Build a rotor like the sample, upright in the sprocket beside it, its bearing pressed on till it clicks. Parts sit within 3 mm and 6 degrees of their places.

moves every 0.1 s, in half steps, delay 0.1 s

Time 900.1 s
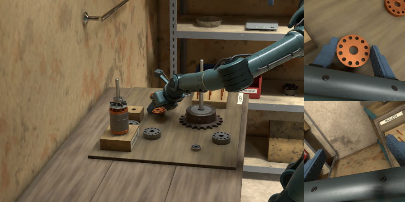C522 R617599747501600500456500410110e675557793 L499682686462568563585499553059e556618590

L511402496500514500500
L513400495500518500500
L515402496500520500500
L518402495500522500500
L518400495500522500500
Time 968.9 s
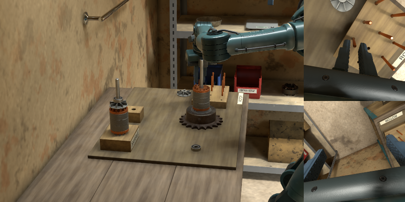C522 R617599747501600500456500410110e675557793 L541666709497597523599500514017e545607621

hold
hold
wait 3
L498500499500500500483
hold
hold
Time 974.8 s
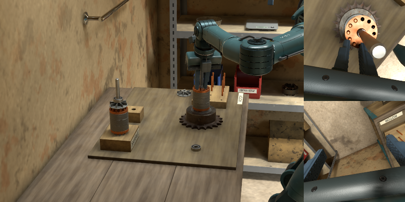C522 R617599747501600500456500410110e675557793 L538652655496597523599501514017e566600571

L562456494500488500500
L584472508500482500500
L582490536501476498500
Re500502500 L567506562499474497500e451494551
L545520581499476497500
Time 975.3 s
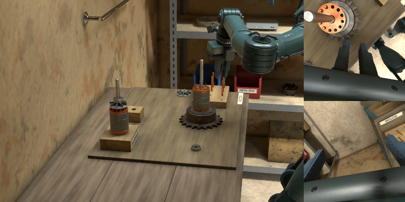C522 R617599747501600500456500410110e675557793 L556644658493597522595500530017e567598570

L526528590501478498500
L515536594501478498500
L508538595500480500500
L505538594502480501500
L505538594503480499500e472518603
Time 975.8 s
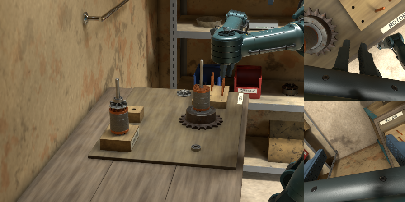C522 R617599747501600500456500410110e675557793 L562653684489598519587500549017e550601597

L504536591503480499500e481516599
L503536582500482500500
L503542554500488500500
L500542524
L499526506
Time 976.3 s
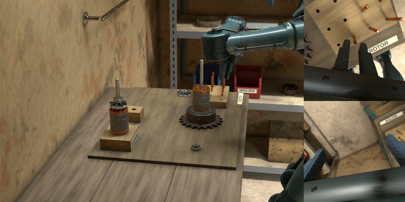C522 R617599747501600500456500410110e675557793 L564664704487598518579499561017e545607622

L500508500
hold
hold
L500502500
L500502500500500500483
L501502498
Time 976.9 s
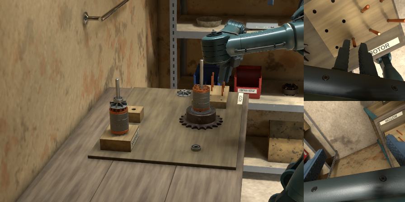C522 R617599747501600500456500410110e675557793 L564666704487597518579499561017e546609623

hold
hold
hold
hold
L500494500
L500466500
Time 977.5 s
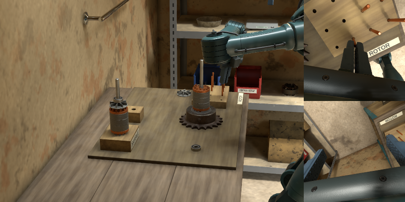C522 R617599747501600500456500410110e675557793 L564666704487597518579499561004e546609623

L500434500
L498414499
L498404495
L495406476
L492416455
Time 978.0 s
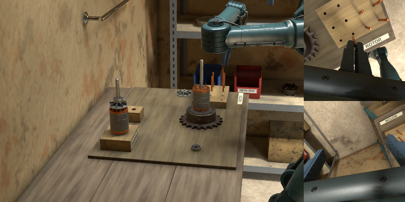C522 R617599747501600500456500410110e675557793 L563645703487597518579499561004e545600622

L487440431e509468430
L481460413e517480407
L479470408e525488399
L478474405e533496401
L473478407e540504400
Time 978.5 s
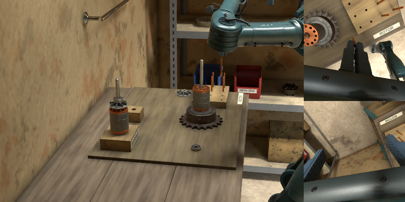C522 R617599747501600500456500410110e675557793 L559632681487597519579499561004e548592601

L466484409e547504407
L453494414
L442504424
L442514444
L450518465
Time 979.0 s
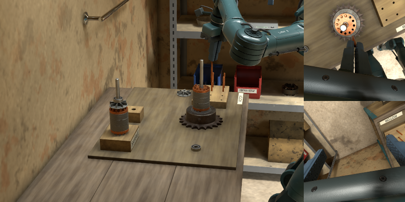C522 R617599747500600500456500410110e675557793 L546630658487597519579499561004e561594577

L470512484
hold
L500500500
L500500500
L500502500
L500508500
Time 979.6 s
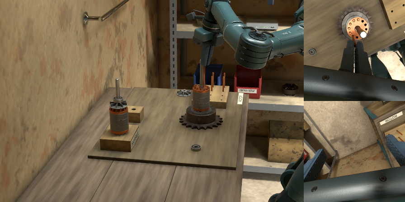C522 R617599747501600500456500410110e675557793 L541632655487597518579499561004e564596573

L500516500
L500520500
L502518501
L502510501
hold
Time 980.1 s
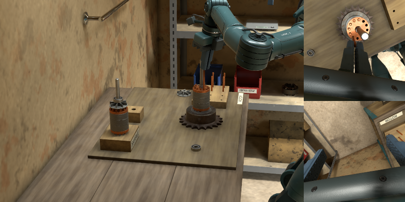C522 R617599747501600500456500410110e675557793 L541636655487597518579499561004e564597573

hold
L500524500
L500550500
L500560500
L500558500
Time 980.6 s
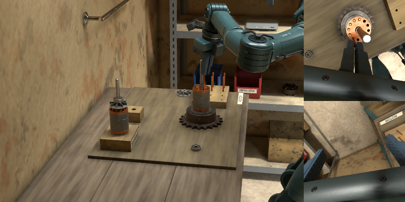C522 R617599747501600500456500410110e675557793 L541641655487597518579499561004e565599572

L500548500
L500534500
L500518500
hold
hold
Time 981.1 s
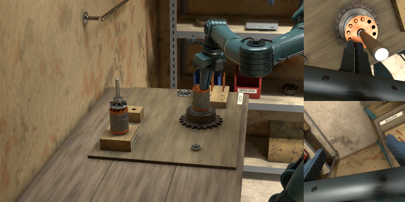C522 R617599747501600500456500410110e675557793 L541653655487597518579499561004e566602572

hold
L500498500500500500513
hold
L500500500
hold
L508486501
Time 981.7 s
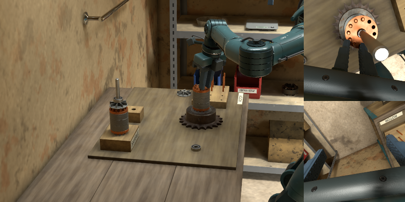C522 R617599747501600500456500410110e675557793 L541653655487597518579499561017e566602572

L522460505500496500500
L537452521500492500500
L553464549500490500500e463484540
L550484575500488500500
L535504590500484500500
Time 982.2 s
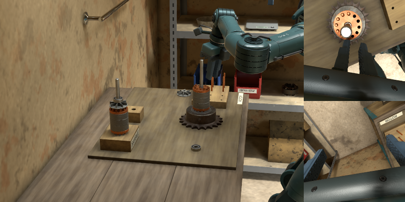C522 R617599747501600500456500410110e675557793 L549644661486597518576499565017e562599576

L521518597501484498500
L510528596500486500500
L505532594500486500500
L502534595500486500500
L500536594500486500500
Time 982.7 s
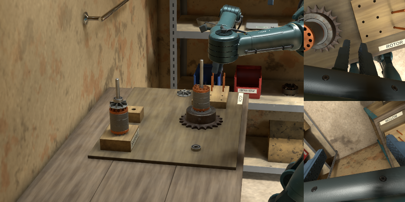C522 R617599747501600500456500410110e675557793 L555649686484598515566500575017e547602604

L499536596502486501500
L500536594502488501500
L500534590502488501500
L500538570502490501500
L498544539502494501500e507514538
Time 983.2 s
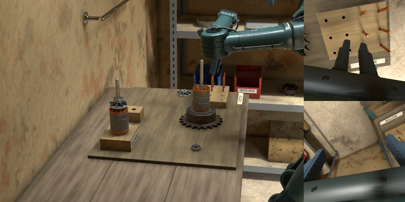C522 R617599747501600500456500410110e675557793 L555659712482598513556500583017e546607632

L496536514
L497518503
L500504500
hold
hold
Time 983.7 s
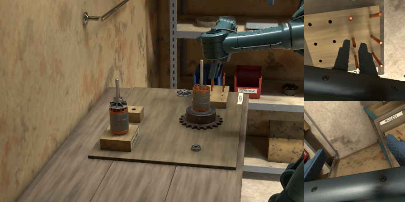C522 R617599747501600500456500410110e675557793 L555666718481597513553499585017e547610637

L500500500500500500483
hold
hold
hold
hold
hold
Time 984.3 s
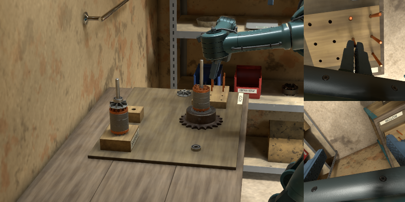C522 R617599747501600500456500410110e675557793 L555666718481597513553499585005e547610637

L500480500
L500444500
L499414497
L501398494
L502400477
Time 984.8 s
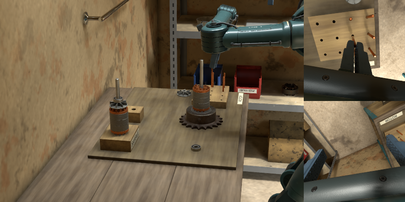C522 R617599747501600500456500410110e675557793 L555652717481597513553499585004e546605637

L499412452
L500434426
L500456406
L500470395
L501476393
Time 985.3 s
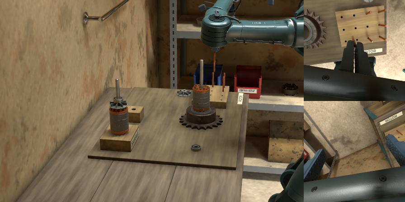C522 R617599747501600500456500410110e675557793 L555633699481597513553499585004e545595623

L498478394
L492482394
L479492394
L464502397
L458512412
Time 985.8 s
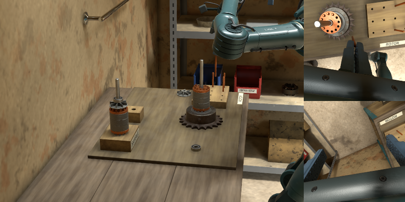C522 R617599747501600500456500410110e675557793 L552628669481597513553499585004e551595593

L455518434
L463516460
L483508484
L497502497
hold
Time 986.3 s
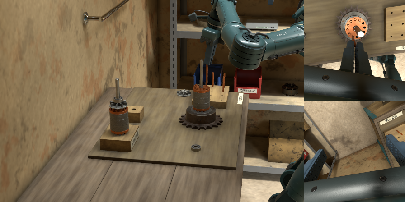C522 R617599747501600500456500410110e675557793 L543632657481597513553499585004e561598577

hold
L500508500
L502516501
L502520501
L500518500
L500510500
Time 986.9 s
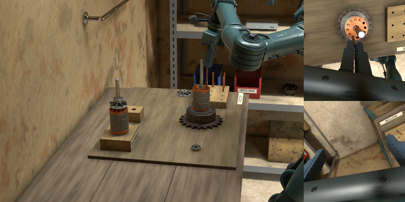C522 R617599747501600500456500410110e675557793 L543635657481597513553499585004e561599577

hold
hold
L500524500e503502499
L500550500e506506492
L500560500
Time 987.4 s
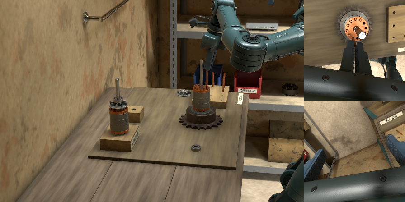C522 R617599747501600500456500410110e675557793 L543638657481597513553499585005e561599576

L500556500
L500548500
L500536500
L500518500
hold
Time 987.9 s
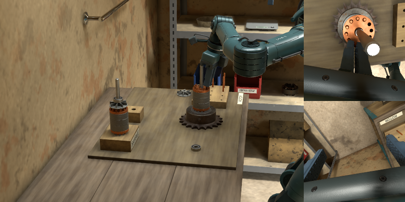C522 R617599747501600500456500410110e675557793 L543652657481597513553499585004e563603575

L500500500
hold
L500500500500500500513
hold
hold
hold
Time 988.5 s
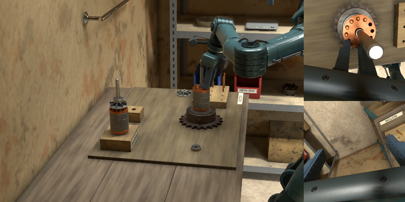C522 R617599747501600500456500410110e675557793 L543653657481597513553499585018e563603575

L502496501
L511478509
L520462524
L525472553
L525492581
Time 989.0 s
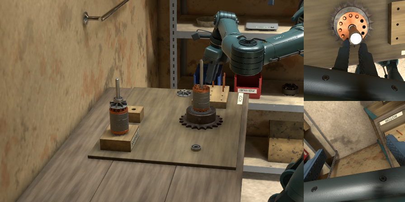C522 R617599747501600500456500410110e675557793 L546647661481597513553499585017e561602577

L522502593
L520506594
L513510595
L505516594
L495524592e483506593
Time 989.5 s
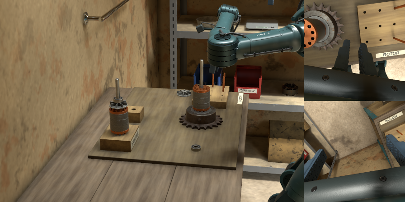C522 R617599747501600500456500410110e675557793 L552649687481597512553500585017e548605604

L487528590
L479532587
L474536585
L471536581
L474538574
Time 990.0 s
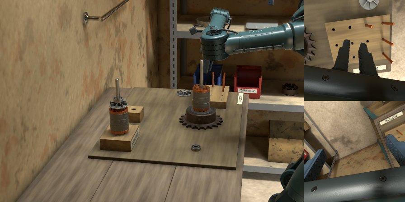C522 R617599747501600500456500410110e675557793 L547657711481597512553500585017e545608628

L484540547
L492540518
L497526503
hold
L498500499
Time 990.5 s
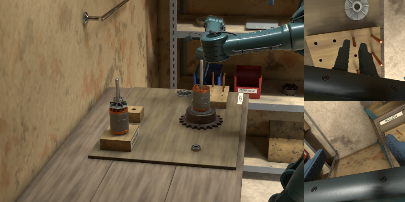C522 R617599747501600500456500410110e675557793 L544666720481597513553499585017e547612638

hold
L500500500500500500483
hold
hold
hold
hold
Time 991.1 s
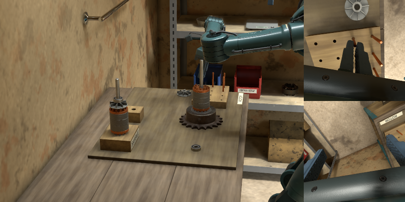C522 R617599747501600500456500410110e675557793 L544666720481597513553499585005e547612638

hold
L500494500
L500468500
L500436500
L499412497
L499404493
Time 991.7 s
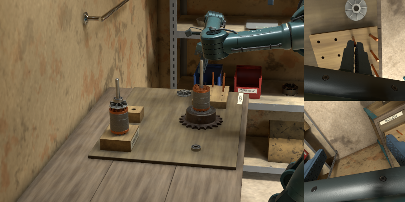C522 R617599747501600500456500410110e675557793 L544659720481597513553499585004e547609638

L500408476
L500420454
L501442428
L502464411
L501478402
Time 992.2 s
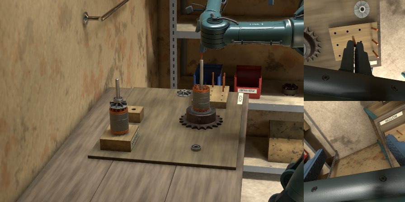C522 R617599747501600500456500410110e675557793 L544636710481597513553499585004e545599629

L502486400
L502492400
L503494399
L501496398
L501498402
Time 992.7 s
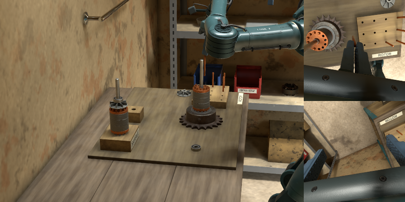C522 R617599747501600500456500410110e675557793 L545632682481597513553499585004e548598603

L501500418
L502502435
L500500465
L500500489
hold
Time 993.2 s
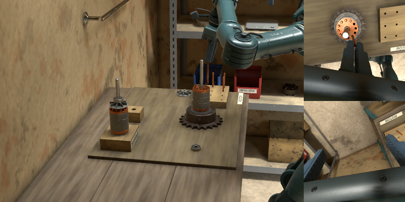C522 R617599747501600500456500410110e675557793 L545631663481597513553499585004e557599583

hold
L500508500
L500516500
L497520501
L499518502
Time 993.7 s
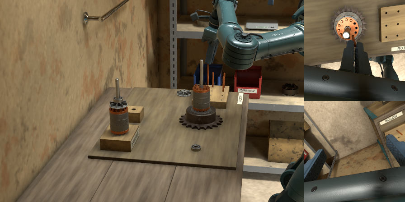C522 R617599747501600500456500410110e675557793 L545633663481597512553500585004e557599583

L500512500
hold
hold
hold
L500524500e503504493
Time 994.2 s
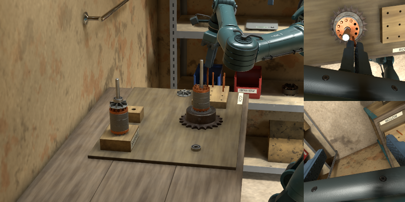C522 R617599747501600500456500410110e675557793 L545636663481597513553499585004e557600582

L500552500e507510490
L500564500
L500564500
L500554500
L500538500
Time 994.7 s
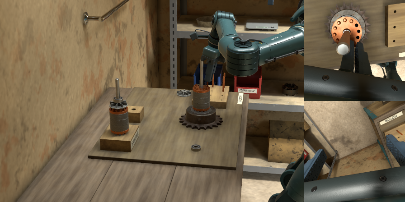C522 R617599747501600500456500410110e675557793 L545650663481597513553499585004e558604581

L500520500
hold
hold
L500498500500500500513
hold
L500500500
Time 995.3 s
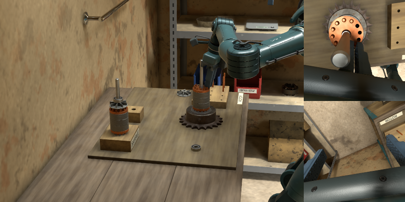C522 R617599747501600500456500410110e675557793 L545654663481597513553499585005e559606580

hold
L502496501
L511478509500498500500
L522464525500494500500
L530472555500490500500
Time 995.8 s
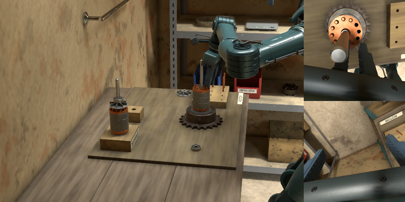C522 R617599747501600500456500410110e675557793 L546652664481597513553499585017e558605581

L532492582500486500500
L531504592500484500500e454506609
L533510593501482498500
L534516591500482500500
L532522591500484500500
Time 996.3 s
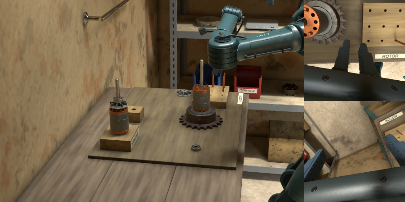C522 R617599747501600500456500410110e675557793 L555649684480597510541499591017e547607606

L531530588500484500500
L532536586500484500500
L531538584500484500500
L526538575502486501500
L517542547502490501500
